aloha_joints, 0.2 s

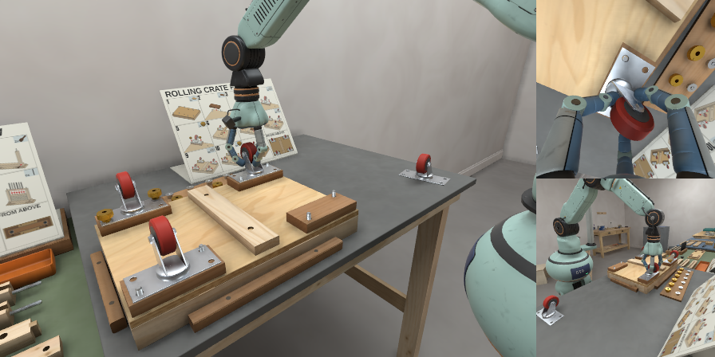R joints -14 40 83 -2 51 16, 543 144 104, -2 1 -100, 100 -1 -2, 28, tips 0 -19 144, 22 9 145, -22 10 145. Torso joints 277. Base. Camera -70 522 352, 76 -53 -39, -59 -81 -5
[-0.247, 0.694, 1.444, -0.026, 0.886, 0.274, 0.20, 0.000, -0.019, 0.144, 0.022, 0.009, 0.145, -0.022, 0.010, 0.145, 0.277, 0.000, 0.000, 0.000]

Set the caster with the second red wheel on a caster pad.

[-0.246, 0.695, 1.443, -0.025, 0.886, 0.273, 0.26, 0.000, -0.025, 0.144, 0.026, 0.012, 0.145, -0.026, 0.013, 0.145, 0.277, 0.000, 0.000, 0.000]
